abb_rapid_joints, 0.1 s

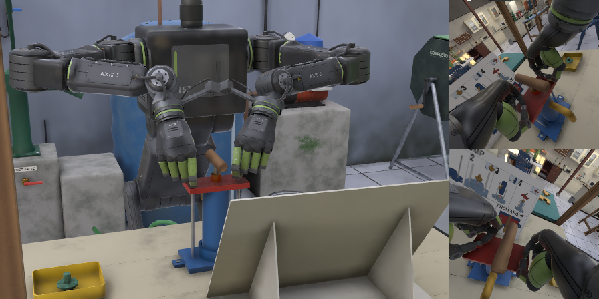R joints 96 49 -97 111 59 -70 87, 529 -166 177, 2 20 -98, 97 -23 -3, 2, tips 18 35 105, 19 57 107, 6 45 62, -10 43 55, -22 42 51. L joints 92 21 -93 92 69 -49 46, 534 -67 182, -1 -20 -98, -81 58 -10, 1, tips 17 -35 105, 19 -58 108, 7 -44 64, -10 -41 58, -21 -40 52. Torso joints 405. Base. Camera 1591 -519 612, -89 35 -30, 36 93 1
T_ROB_R: MoveAbsJ [96.4,48.7,-96.9,111.1,59.3,-69.5,86.5], vmax, fine, tool0;
T_ROB_R: g_MoveTo 1.6;
T_ROB_R: Set_thumb [18.2,34.6,105.4];
T_ROB_R: Set_index [18.5,57.4,106.7];
T_ROB_R: Set_middle [6.2,45.1,62.3];
T_ROB_R: Set_ring [-10.1,43.3,55.5];
T_ROB_R: Set_little [-22.0,41.8,50.8];
T_ROB_L: MoveAbsJ [91.7,20.9,-92.7,91.7,69.5,-48.6,46.4], vmax, fine, tool0;
T_ROB_L: g_MoveTo 1.4;
T_ROB_L: Set_thumb [16.9,-34.6,105.3];
T_ROB_L: Set_index [18.6,-58.5,108.4];
T_ROB_L: Set_middle [6.8,-43.6,64.5];
T_ROB_L: Set_ring [-9.6,-40.7,57.5];
T_ROB_L: Set_little [-21.3,-40.2,51.9];
Set_torso [404.9];
Set_base [0.0,0.0,0.0];

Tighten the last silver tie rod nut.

T_ROB_R: MoveAbsJ [97.8,39.2,-96.9,105.2,63.4,-88.5,111.6], vmax, fine, tool0;
T_ROB_R: g_MoveTo 0.0;
T_ROB_R: Set_thumb [18.5,41.3,102.3];
T_ROB_R: Set_index [19.3,51.0,103.8];
T_ROB_R: Set_middle [6.2,44.3,62.9];
T_ROB_R: Set_ring [-10.4,42.8,55.6];
T_ROB_R: Set_little [-21.6,41.8,50.8];
T_ROB_L: MoveAbsJ [90.7,21.7,-92.4,88.9,78.7,-43.5,29.0], vmax, fine, tool0;
T_ROB_L: g_MoveTo 0.4;
T_ROB_L: Set_thumb [18.4,-41.6,102.3];
T_ROB_L: Set_index [19.9,-50.2,103.9];
T_ROB_L: Set_middle [6.8,-43.6,63.4];
T_ROB_L: Set_ring [-10.1,-41.6,56.5];
T_ROB_L: Set_little [-21.2,-41.0,50.9];
Set_base [0.0,-0.1,0.0];
